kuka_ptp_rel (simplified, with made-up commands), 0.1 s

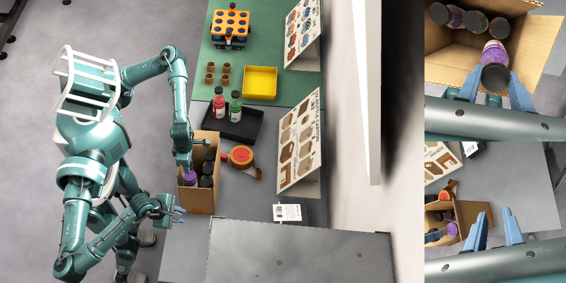R joints 72 84 -45 126 98 -79 49, 410 -295 1222, 48 30 -82, 0 -94 -34, 24. L joints 124 5 -109 95 120 -73 79, 395 -50 1161, 7 -1 -100, -2 -100 1, 39. Torso joints 498. Base. Camera 631 -1033 2703, -8 58 -81, 99 11 -2

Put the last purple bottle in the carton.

R: PTP_REL {A1 -0.08, A2 0.00, A3 -0.07, A4 0.10, A5 -0.12, A6 0.11, A7 0.07}
L: PTP_REL {A1 -1.74, A2 -0.31, A3 -1.90, A4 1.02, A5 -1.67, A6 2.74, A7 0.88}
L: GRIP(29.0)
SET_torso({t1 0.9})
